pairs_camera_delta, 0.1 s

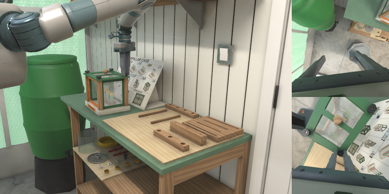R -111 -128 1394, 0 96 26, 56 -22 80, 24. L -772 -282 1471, 0 96 26, 86 14 -50, 128. Base. Camera 456, 0 -96 -26

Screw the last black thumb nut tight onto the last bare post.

R: position x=+0 y=+0 z=+1 rotation rx=-0.1 ry=+0.5 rz=+0.1 grip=+20 | L: position x=+0 y=+0 z=+0 rotation rx=+0.1 ry=+0.0 rz=+0.0
